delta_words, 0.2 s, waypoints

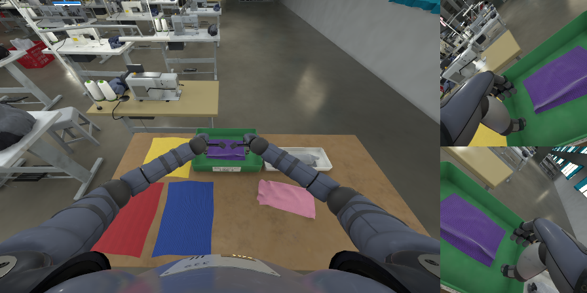R 141 638 490, 0 99 14, -1 -14 99, 50, tips 15 15 124, 21 79 125, 4 79 125, -12 80 122, -27 82 110. L -77 639 491, 0 99 14, 1 14 -99, 50, tips 14 -14 124, 21 -79 125, 4 -80 125, -12 -80 121, -27 -82 110. Base. Head 0 52. Camera 785, 0 79 61, 100 0 0

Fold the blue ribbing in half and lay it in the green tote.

R left 15 up 4 near 26 tipnear 1 open 1t500499500i500501500m500500500r500500500l500500500 L left 15 up 3 near 26 tipnear 1 open 1t500500500i500500500m500500500r500500500l500500500 B500500500
